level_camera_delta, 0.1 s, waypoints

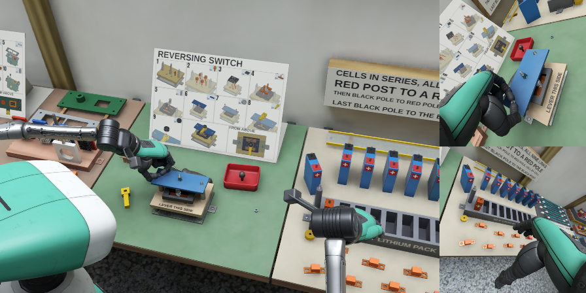R 218 858 585, 0 100 0, 68 0 73, 96, tips 15 -12 123, 21 106 124, 4 106 125, -13 107 122, -28 104 102. L -216 978 914, 0 100 -2, -83 -1 -55, 0, tips 19 -35 107, 19 -55 109, 7 -45 63, -10 -42 56, -22 -41 51. Base. Camera 1926, -4 69 72, 100 5 0

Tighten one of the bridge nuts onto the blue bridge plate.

R500500500 L501501500500565499500t500485491i503514490m500500500r500501500l501501501 B500500500
